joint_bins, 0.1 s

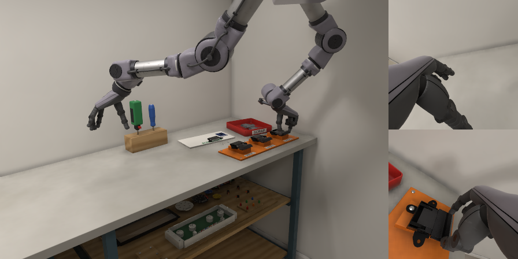R joints -43 16 87 -5 -77 150, -30 -464 848, -4 3 -100, -78 -63 2, 31, tips 15 14 125, 23 75 126, 5 45 63, -12 43 55, -28 41 51. L joints 29 -15 55 160 49 -169, 623 5 996, 0 0 -100, -100 0 0, 96, tips 15 12 123, 26 -105 124, 5 -106 125, -16 -106 122, -40 -102 103. Torso joints 788. Base. Camera 114 1005 1298, 19 -94 -29, -98 -19 -3

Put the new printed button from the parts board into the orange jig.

128 128 128 128 128 128 142 128 118 126 130 139 127 128 128 130 128 128 130 128 128 130 128 128 128 128 128 128 255 128 128 128 128 128 128 128 128 128 128 128 128 128 128 128 128 128 128 128
